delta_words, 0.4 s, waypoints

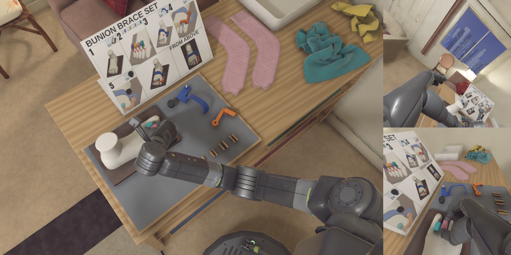R -122 940 426, -46 77 45, 79 11 61, 8, tips 15 30 124, 15 62 126, 6 45 63, -10 43 55, -22 42 51. L -305 642 -35, 38 21 90, 92 -2 -38, 96, tips 15 12 123, 21 -106 124, 4 -106 125, -13 -107 122, -28 -104 102. Base. Camera 1019, 0 91 41, 100 0 0

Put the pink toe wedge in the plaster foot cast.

R left 1 down 21 tipaway 1 tipleft 1 close 8t501512497i502489497m500500500r500500500l501499500 L right 0 B500500500
